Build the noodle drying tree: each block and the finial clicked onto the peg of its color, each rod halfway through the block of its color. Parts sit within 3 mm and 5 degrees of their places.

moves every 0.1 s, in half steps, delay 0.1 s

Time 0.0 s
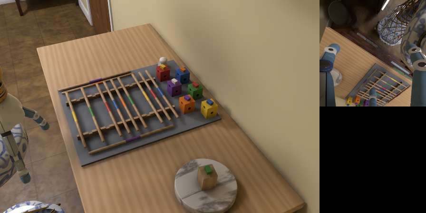C543 R425633354500600499451501587142t500418647i571541647m429541647e347556373

hold
R500494500
R500480500e500482500
R500464500e500464500
R500452500e500454500
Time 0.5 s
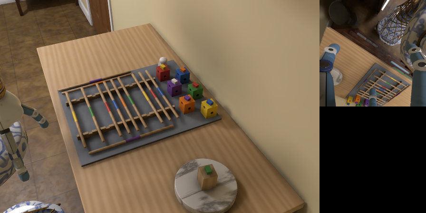C543 R425630354500600499451501587142t500418647i571541647m429541647e347555373

R500450500e498456499
R500454500e500458500
R500468500e504458502
hold
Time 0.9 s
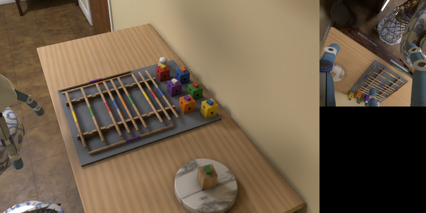C543 R425621354500600499451501587142t500418647i571541647m429541647e346545373

hold
hold
hold
hold
B501499499
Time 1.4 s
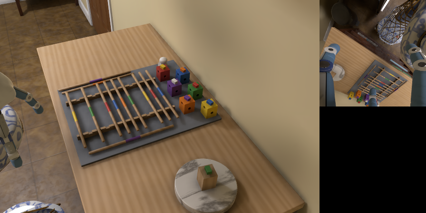C543 R425620354500600499451501587142t500418647i571541647m429541647e347542373

B508496494
B518489486
B529483478
B535479473
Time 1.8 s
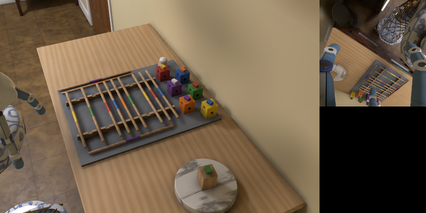C543 R427620353501600499452501588142t500418647i571541647m429541647e350542373

B536479472
B530481476
B520487484
B509494493
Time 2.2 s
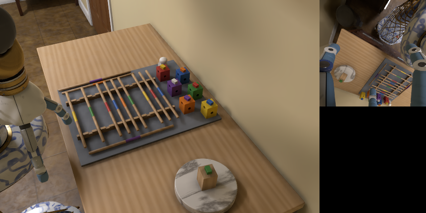C543 R442620346500600499459501591142t500418647i571541647m429541647e366542372

hold
hold
hold
hold
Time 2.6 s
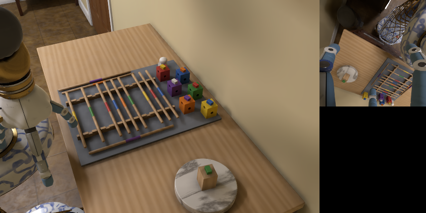C543 R444620345500600499460501592142t500418647i571541647m429541647e368542372

hold
Rt500501500i499499500m501499500
Rt500504500i494497501m506497501
Ri478487506m522487506
Rt500505500i477487505m523487505
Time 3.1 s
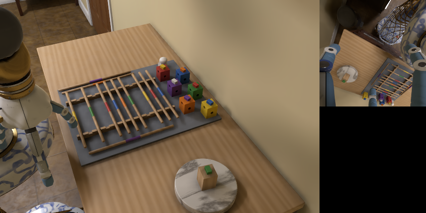C543 R444620345500600499460501592142t500419647i570540647m430540647e368542372

Rt500506501i477487504m523487504
Rt500507501i477487501m523487501
Rt500508501i477487499m523487499
Rt500508500i479488497m521488497
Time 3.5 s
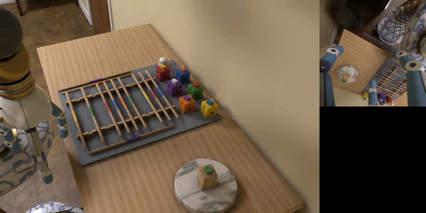C543 R444620345500600499460501592098t500427648i543525652m457525652e368542372

Rt500509499i481489496m519489496
Rt500510498i483490496m517490496
Rt500507499i485491497m515491497
hold
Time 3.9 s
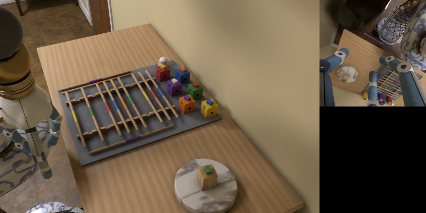C543 R444620345500600499460501592054t500438647i519511649m481511649e368542372

hold
R507484511500506500500
R520472525501514498500
R540478554501526498500
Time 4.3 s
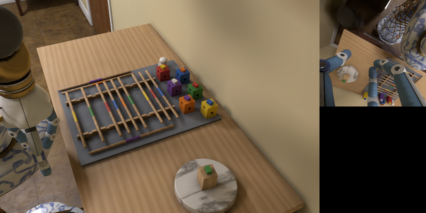C543 R445619346500600499462501592036t500442647i509505647m491505647e369542372

R560494578501538496500
R574510595500548494500
R575522598502554494500
R573530597504560493500
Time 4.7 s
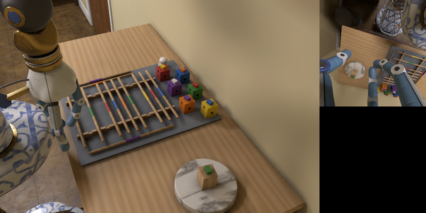C543 R454616358502600499481501598036t500442647i509505647m491505647e375541377

R572532593504564493500
R567532589505564491500
R565534584505564491500
R561534581505564491500
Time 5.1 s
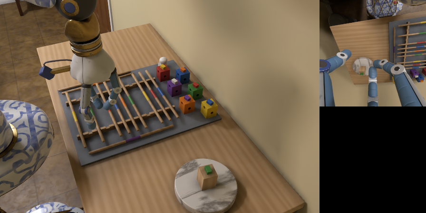C543 R471623380507600498530500595036t500442647i509505647m491505647e388540385

R560534578507564492500
R559534576507564490500
R557534574509564490500
R557534574509564490500
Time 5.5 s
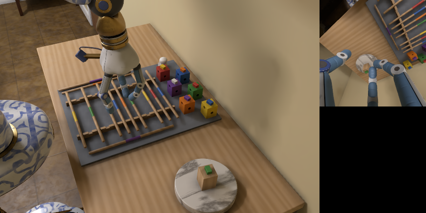C543 R484630396511599498569494572036t500442647i509505647m491505647e400541394

R558534572509564490500
R556536571511564491500
R556536571512564489500
R558536572512562489500e541534565
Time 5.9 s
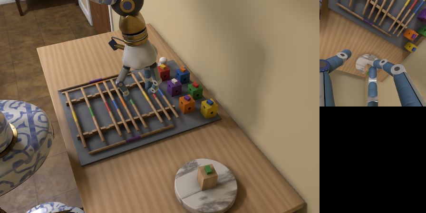C543 R496638411516599498593485533036t500442647i509505647m491505647e410546404

R557538574511562491500
R559540576513564491500
R559542574514564489500
R561544577516562488500
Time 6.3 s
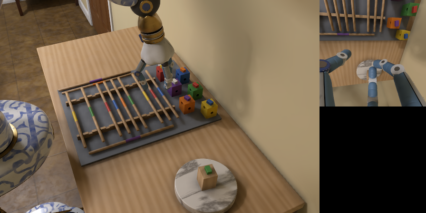C543 R508646427521598497597479488036t500442647i509505647m491505647e420554418

R562546579516562488500
R565550582516562490500
R568554585517560491500
R570558588517556491500
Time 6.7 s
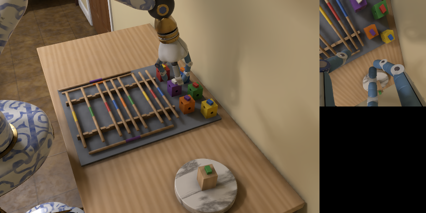C543 R520655443526597496580477445036t500442647i509505647m491505647e429568431

R567562585516552490500
R559564574513544491500
R549560559511534491500
R533550537508522494500
